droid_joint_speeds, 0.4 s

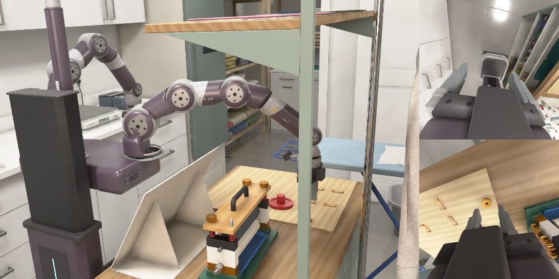R joints 66 59 16 54 1 51 32, 279 -678 96, 1 0 -100, -99 15 -1, 40. L joints -8 22 27 96 0 36 8, 444 134 177, 0 0 -100, 0 -100 0, 94. Torso joints 772. Base. Camera -985 -994 693, 84 45 -28, 46 -89 -5

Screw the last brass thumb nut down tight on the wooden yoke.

[-0.04, 0.27, -0.05, -0.19, -0.01, -0.01, -0.24, 0.57, 0.00, 0.00, 0.00, 0.00, 0.00, 0.00, 0.00, 0.00, 0.000, 0.000, 0.000, 0.000]
